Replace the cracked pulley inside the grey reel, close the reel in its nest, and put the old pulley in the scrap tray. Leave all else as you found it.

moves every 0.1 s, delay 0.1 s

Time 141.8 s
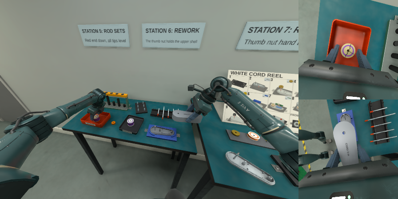C533 R551590348457590509520500598052e603567278 L405620383458590512528500596054e402563305

L500489500492515502500
L500495501486530504500
L500499500483537505500
L501498500483536505500
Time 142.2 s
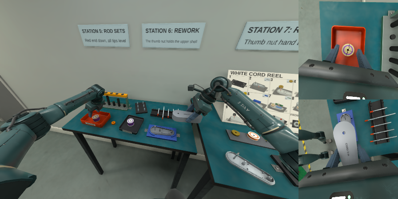C533 R551590348457590509520500598052e603567278 L405616383458590512553514583054e402561306

L508490499490525502500e496490500
L517481498497514499500
L532480495501511496500
L545486494502513494500
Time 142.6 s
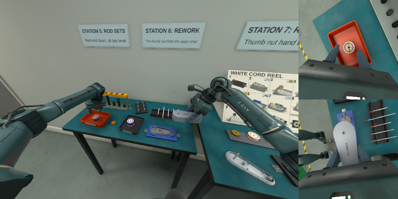C533 R551590348457590509520500598052e603567278 L410611382461591515577524559054e400558305

L552493493503515494500
L554498493503516494500
L554500493503516494500
L554500493504516494500
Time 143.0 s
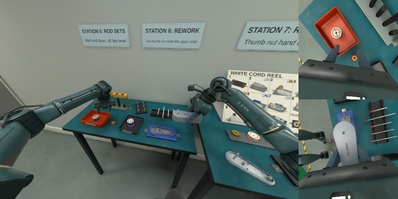C533 R551590348457590509520500598052e603567278 L431608379473593526590514542054e400559305

L555500493504516495500
L555501493505516495500
L554504493505516495500
L550508493505516496500
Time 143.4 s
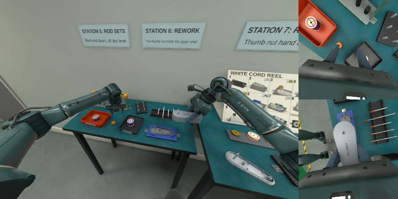C533 R551590348457590509520500598052e602567278 L454609376488592537598505520054e405563307

L538514495505513497500
L524518497504508498500
L510513499502504498500
hold
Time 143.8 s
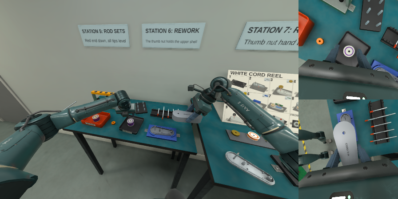C533 R551590348457590509520500598052e603567278 L469614374498590543600501504054e407566308

L500500500500500500500
hold
hold
L500512499
